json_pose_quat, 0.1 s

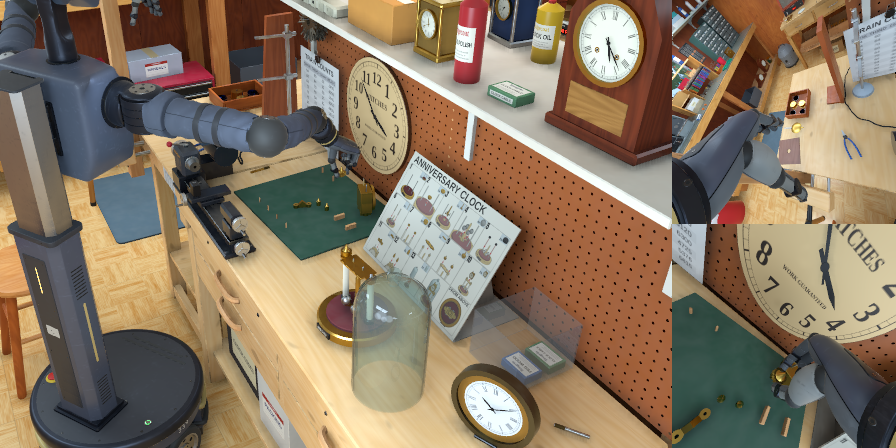R 488 -541 128, 1 -1 -100, 89 -47 1, 10, tips 15 28 124, 15 62 125, 7 45 63, -10 43 56, -22 42 51. L 541 175 456, 0 0 -100, -100 0 0, 96, tips 15 12 123, 21 -106 124, 4 -106 125, -13 -107 122, -28 -104 102. Base. Camera -1114 -1381 1111, 74 40 -54, 48 -88 0
{"right": {"position": [0.488, -0.541, 0.128], "rotation": [0.004, 0.856, 0.517, 0.001], "gripper": 0.010, "thumb": [0.015, 0.028, 0.124], "index": [0.015, 0.062, 0.125], "middle": [0.007, 0.045, 0.063], "ring": [-0.010, 0.043, 0.056], "little": [-0.022, 0.042, 0.051]}, "left": {"position": [0.541, 0.175, 0.456], "rotation": [0.001, 0.707, -0.707, 0.000], "gripper": 0.096, "thumb": [0.015, 0.012, 0.123], "index": [0.021, -0.106, 0.124], "middle": [0.004, -0.106, 0.125], "ring": [-0.013, -0.107, 0.122], "little": [-0.028, -0.104, 0.102]}, "base": [0.000, 0.000, 0.000]}

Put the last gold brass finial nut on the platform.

{"right": {"position": [0.444, -0.571, 0.139], "rotation": [0.004, 0.860, 0.510, 0.002], "gripper": 0.000, "thumb": [0.016, 0.036, 0.122], "index": [0.016, 0.054, 0.123], "ring": [-0.010, 0.044, 0.056], "little": [-0.021, 0.042, 0.051]}, "left": {"rotation": [0.000, 0.707, -0.707, 0.000]}}
